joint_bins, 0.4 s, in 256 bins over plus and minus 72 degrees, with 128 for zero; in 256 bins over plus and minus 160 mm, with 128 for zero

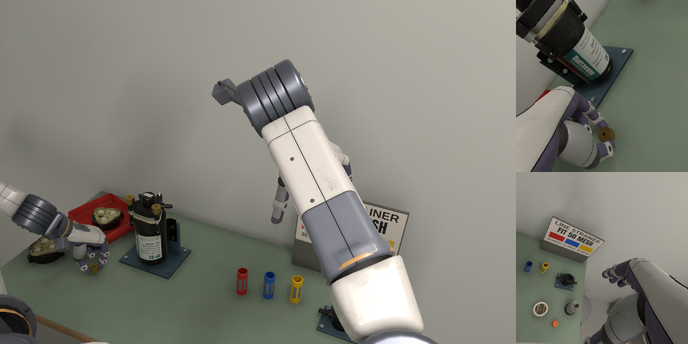R joints 104 53 -69 113 -101 98 -123, 514 -216 473, 0 0 -100, 100 0 0, 96, tips 15 -12 123, 21 106 124, 4 106 125, -13 107 122, -28 104 102. L joints 59 76 -102 117 18 -36 72, 438 324 35, 0 0 -100, -99 15 0, 7, tips 15 -31 124, 15 -62 125, 7 -44 68, -10 -40 60, -21 -39 54. Torso joints 762. Camera 13 -544 875, 66 55 -52, 67 -74 6

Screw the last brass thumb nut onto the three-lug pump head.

128 128 128 128 128 128 128 255 128 128 128 128 128 128 128 128 128 128 128 128 128 128 128 140 130 139 146 145 86 147 0 128 131 129 128 125 129 128 128 126 128 128 127 128 127 126 128
